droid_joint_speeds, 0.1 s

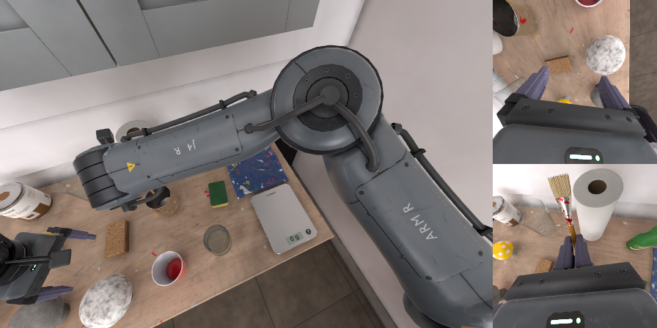R joints 117 -10 -115 83 -51 -17 -14, 594 173 1125, 70 26 -66, 34 -94 0, 9. L joints 143 59 -135 127 -73 19 -148, 399 313 1103, 7 -4 -100, -87 48 -9, 94. Torso joints 443. Camera 223 -27 1562, 49 -21 -85, -39 -92 0

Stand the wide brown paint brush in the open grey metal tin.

[-0.07, 0.00, -0.04, 0.06, 0.02, -0.10, 0.04, 0.92, 0.00, 0.00, 0.00, 0.00, 0.00, 0.00, 0.00, 0.00, 0.000]
